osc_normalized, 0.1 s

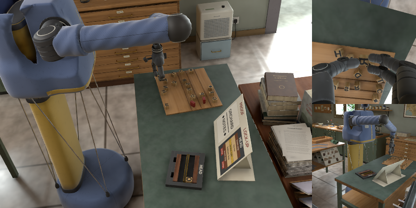R 528 91 77, 0 1 -100, -24 97 0, 19, tips 0 -22 158, 15 19 160, -15 19 160. Camera 592 -1601 1289, -5 77 -64, 100 0 -7

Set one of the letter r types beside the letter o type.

[0.033, -0.149, 0.002, -0.011, 0.005, 0.067, 0.95, 0.000, 0.000, 0.000, 0.000, 0.000, 0.000, 0.000, -0.009, -0.003]
